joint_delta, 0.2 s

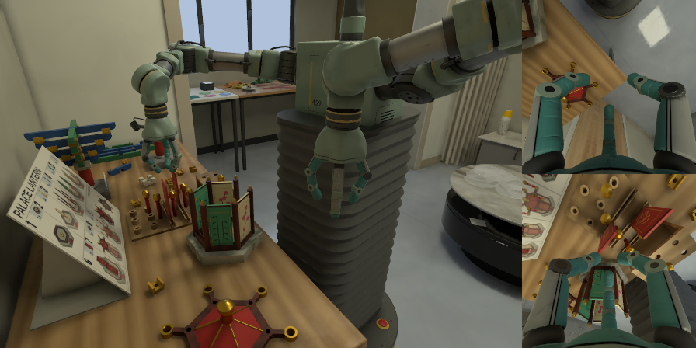R joints 99 44 -105 98 -113 96 26, 514 -252 195, -1 0 -100, -100 6 1, 28, tips 0 -22 147, 19 11 146, -19 11 147. L joints 126 50 -129 132 -102 81 -154, 368 243 240, 0 0 -100, -92 39 0, 62, tips 0 39 147, 33 -20 147, -34 -19 147. Torso joints 375. Base. Camera 799 552 532, -57 -71 -41, -78 63 -2

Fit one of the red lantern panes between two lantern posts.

R468503503483480480569501t500500500i500501500m500500500 L500500500500500500500501t500500500i500500500m500500500
